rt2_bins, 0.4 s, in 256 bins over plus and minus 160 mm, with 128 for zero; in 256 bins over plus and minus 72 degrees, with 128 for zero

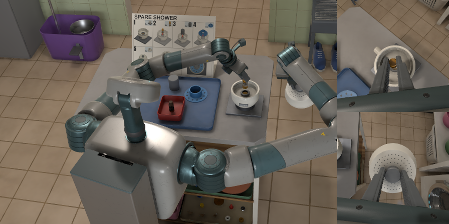R 685 -372 240, 47 -10 -88, 7 -99 15, 37. L 743 -125 173, 44 -24 -86, -47 -88 0, 16. Base. Camera -765 -624 1537, 62 37 -70, 42 -90 -11

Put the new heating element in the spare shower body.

0 128 128 128 128 128 128 201 128 128 127 128 128 128 255 128 128 128
